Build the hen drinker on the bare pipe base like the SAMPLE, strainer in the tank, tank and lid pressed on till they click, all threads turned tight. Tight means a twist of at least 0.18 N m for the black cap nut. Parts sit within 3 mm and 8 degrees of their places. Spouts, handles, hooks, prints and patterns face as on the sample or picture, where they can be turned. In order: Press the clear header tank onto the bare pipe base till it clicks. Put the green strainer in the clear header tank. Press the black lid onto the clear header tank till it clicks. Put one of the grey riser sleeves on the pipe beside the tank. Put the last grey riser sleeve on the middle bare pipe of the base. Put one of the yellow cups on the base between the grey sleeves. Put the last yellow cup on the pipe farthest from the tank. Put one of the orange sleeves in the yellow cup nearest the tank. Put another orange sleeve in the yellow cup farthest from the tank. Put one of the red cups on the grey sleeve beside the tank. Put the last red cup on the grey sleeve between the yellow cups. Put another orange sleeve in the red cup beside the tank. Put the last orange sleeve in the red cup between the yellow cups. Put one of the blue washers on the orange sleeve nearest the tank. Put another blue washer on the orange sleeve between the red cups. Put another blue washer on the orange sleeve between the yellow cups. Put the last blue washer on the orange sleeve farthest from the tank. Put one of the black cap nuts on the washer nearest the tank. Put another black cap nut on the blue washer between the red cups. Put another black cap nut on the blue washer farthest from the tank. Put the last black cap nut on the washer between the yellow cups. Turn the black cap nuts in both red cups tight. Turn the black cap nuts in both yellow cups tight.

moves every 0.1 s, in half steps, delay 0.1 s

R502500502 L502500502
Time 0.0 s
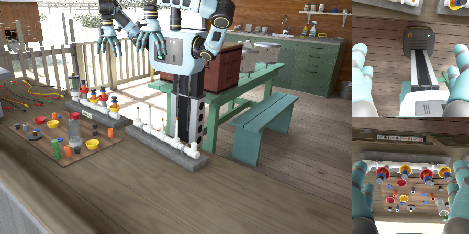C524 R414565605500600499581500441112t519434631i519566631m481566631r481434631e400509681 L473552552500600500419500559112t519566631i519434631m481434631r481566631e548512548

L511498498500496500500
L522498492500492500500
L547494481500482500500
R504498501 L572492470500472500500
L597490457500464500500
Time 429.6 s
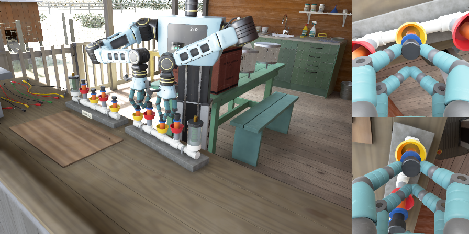C524 R463610533500600500552500585018t518484630i519518630m481507629r481497629e406561584 L492610508500600500450500587018t519518630i519484631m481495630r481504630e563525513

R500498500500522502500 L504498499500524500500
R498498498500542502500 L505498495500542502500
R496498497500560500500 L506498493500558502500
R495498497500564500500 L506498493500564500500
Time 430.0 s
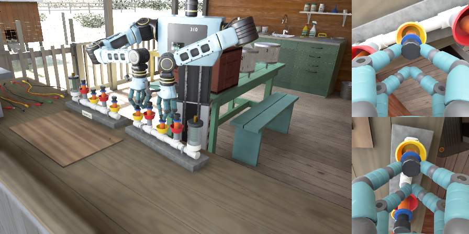C524 R462610533500600500566500575018t518484630i519518630m481507629r481497629e406562584 L493610507500600500466500594018t519518630i519484631m481495630r481504630e564526513

R496498497500550500500 L505496495500548500500
L505496497500528500500
hold
hold
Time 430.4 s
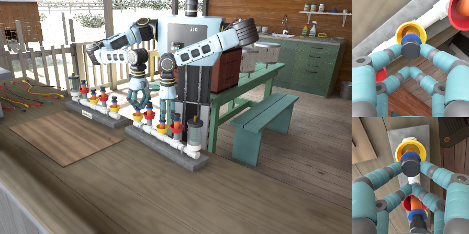C524 R462610532500600500580500560018t517484630i519518630m481507629r481497629e406562585 L493610506500600500486500599018t520518630i519484631m481495630r481504630e564526513

hold
hold
R500498500500518502500 L502498498500520502500
R498498500500534502500 L503498496500538502500
R496498499500546502500 L503498495500552502500
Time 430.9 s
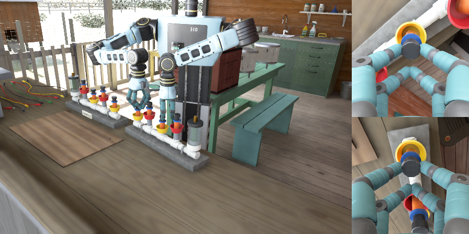C524 R461610532500600500584500554018t517484630i519518630m481507629r481497629e406563585 L493610506500600500494500600018t520518630i519484631m481495630r481504630e564527512

R496498499500548500500 L501498494500554500500
R498498500500536500500 L501496496500540500500
R500498500500522500500 L502496498
hold
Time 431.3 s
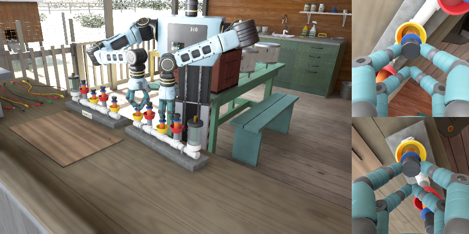C524 R461610532500600500593500536018t517484630i519518630m481507629r481497629e406563585 L493610505500600500517500599018t520518630i519483631m481495630r481504630e565528512

hold
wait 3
Rt502530482i499456468
Ri499456468
Ri499456468 Lt498470483i501545466
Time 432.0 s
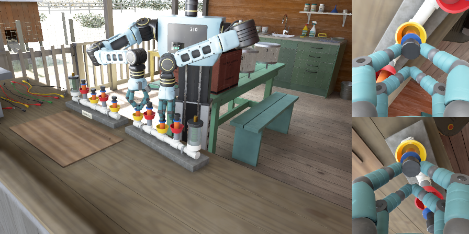C524 R461610532500600500594500535018t517484630i519518630m481507629r481497629e406563585 L493610505500600499518500598018t520518630i519484631m481495630r481504630e565528512

Ri499456468 Li501545465
Ri499456468 Li501545465
Ri498456468 Li501545466
Ri498456468 Li502545466
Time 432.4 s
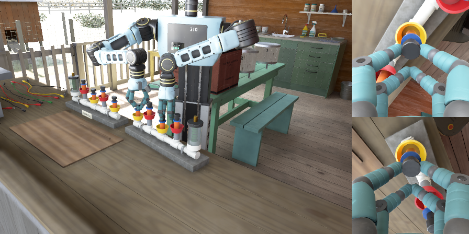C524 R461610532500600500594500535018t518484630i519518630m481507629r481497629e406563585 L493610505500600499518500598018t519518630i519484631m481495630r481504630e564528512

Ri498456468 Li502545465
R502498502500506502500i498456468 L504494501502506500500i502545465e496492501
R500498502500516502500i498456468 L502494498502520500500i502545465e500498500
R498498502500530502500i498456468 L503494496500536500500i502545465
R496498501500540502500i498456468 L501496494500548502500i502545465
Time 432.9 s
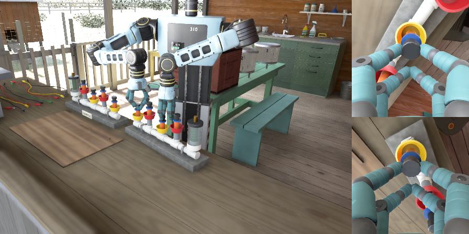C524 R460610532500600500596500529018t518484630i519518630m481507629r481497629e406563586 L493610504500600500525500597018t519518630i519484631m481495630r481504630e564527512

R496498501500544500500t501530483i498456468 L501496494500550502500i502545465
R498496502500534500500i498456468 L501494496500540502500i502545465
Ri498456468 Li502545465
Ri498456468 L504496499500512500500i502545465
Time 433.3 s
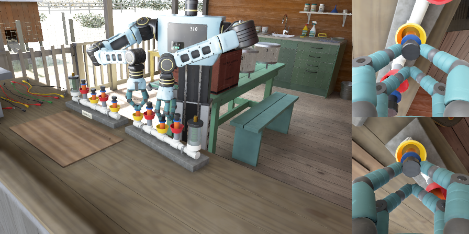C524 R459610532501600500599499512018t517484630i519518630m481507629r481497629e406564586 L492610504500600500544500590018t519518630i519484631m481495630r481504630e564528512

R502498500i498456467 L506496499i502545465
Ri498456467 Li502545465
Ri498456467 Li502545465
Rt501524488i498464478m500469477r500530476 Lt499476489i502537477m500532475r500467475
Rt501508497i499486495m500488494r500511494 Lt500492497i501514494m500513493r500487493
Rt500499500i500501500m500501500r500499500 Lt500501500i500499500m500499500r500501500
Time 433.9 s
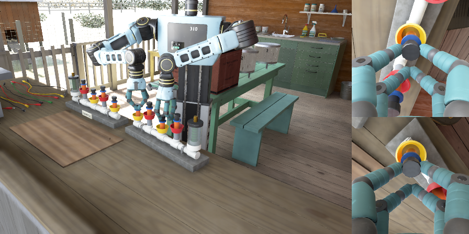C524 R459610532500600500599499510019t517484630i519519630m481507629r481497629e406564586 L492610503500600500546500589019t519518630i519483631m481495630r481505630e564528512

Rt500497500i500503500m500503500r500497500 Lt500503500i500497500m500497500r500503500
Rt500495500i500504500m500505500r500495500 Lt499504500i500495500m500495500r500505500
Rt501486500i500513500m500518501r500479501 Lt499514500i500487499m500480500r500521500
Rt501486500m500518501r500479501 Lt499513501i500488500m500480501
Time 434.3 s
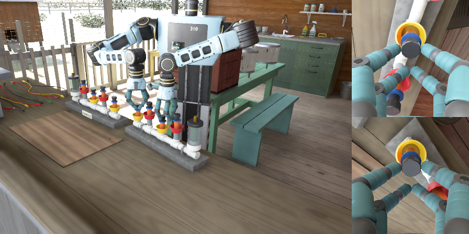C524 R459610531500600500600500510031t517477630i519525631m481514630r481490630e406564586 L493609503500600500547500588031t519524630i519477631m481488630r481512631e564528512

Rt501493501i500506500m500515501r500482501 L502498502t500506500i500493500r500517500
Ri500499500 Lt500498500i500499500m500491500
Rr500495500 Lt500497500m500496500r500504500
R502496502 L502496502
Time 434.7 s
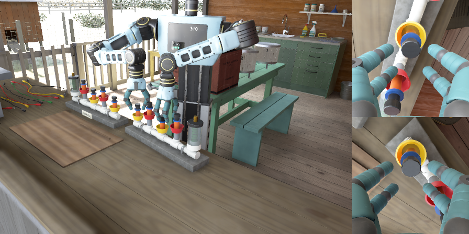C524 R459610531500600500600500509043t518470631i519530631m481528631r481473630e406564586 L493609503500600500547500588043t519530631i519470631m481472631r481528631e564528512

R502486502i500499500m500501500r500498501 L504486503
R500470502 L504470501
R497446504 L508446500
R493422505e486456487 L510422500
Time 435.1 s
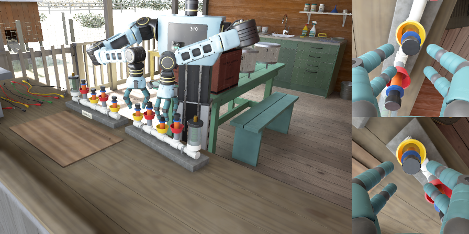C524 R459607531500600500600500509042t518470631i519529631m481528631r481471631e406563586 L493607503500600500547500588042t519529631i519471631m481471631r481529631e565527512

R489400506e479428485 L516400499e523452507
R484384507e476412489 L521384496e527446510
R481374510e477402493 L524376495e530444512
R480374510500500500500e480400500 L526376493e530448512
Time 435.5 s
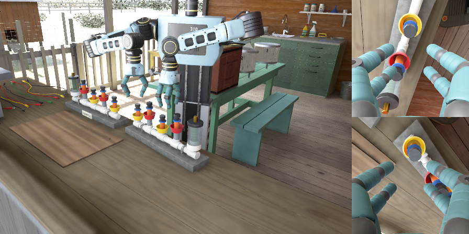C524 R457592532500600500600500509042t518470631i519529631m481529631r481471631e403554584 L495591502500600500547501588042t519529631i519471631m481471631r481529631e569520513

R480386510e485408503 L526388495
R482404508e489420506 L523406497
R486436507e492448509 L519438498
R491466506 L513464497
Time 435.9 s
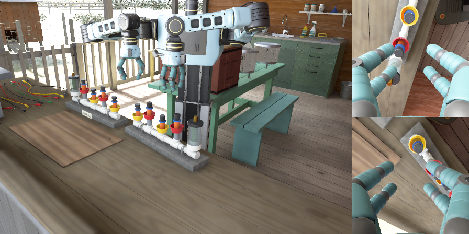C524 R454574533500600500600500509042t518470631i519529631m481529631r481471631e400539585 L499574501499600500547501588042t519529631i519471631m481471631r481529631e574513515

R493486505
hold
hold
L504500503
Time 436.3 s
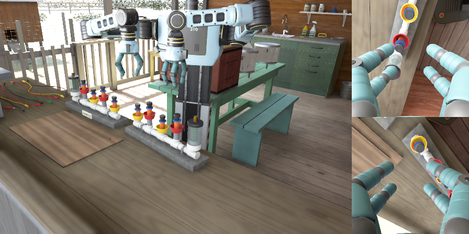C524 R452572534500600500600500509042t518470631i519529631m481529631r481471631e400536586 L500571501500600500547500588042t519529631i519471631m481471631r481529631e575511516

hold
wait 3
L502500502
L502502502
hold
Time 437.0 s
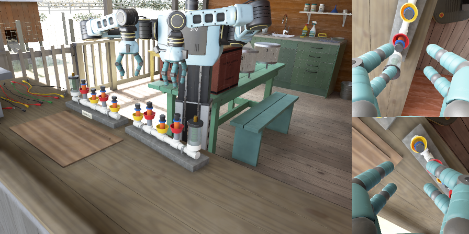C524 R452572534500600500600500509042t518470631i519529631m481529631r481471631e400536586 L500572501500600500547500588042t519529631i519471631m481471631r481529631e575511516

hold
hold
hold
hold
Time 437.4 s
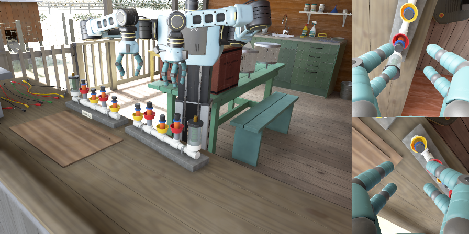C524 R452572534500600500600500509042t518470631i519529631m481529631r481471631e400536586 L500572501500600500547500588042t519529631i519471631m481471631r481529631e575511516

hold
hold
hold
hold
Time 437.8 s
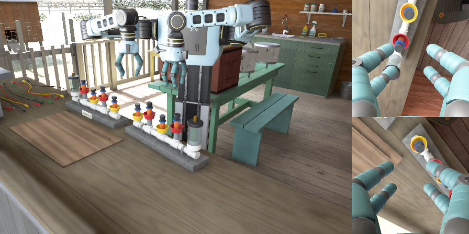C524 R452572534500600500600500509042t518470631i519529631m481529631r481471631e400536586 L500572501500600500547500588042t519529631i519471631m481471631r481529631e575511516

done
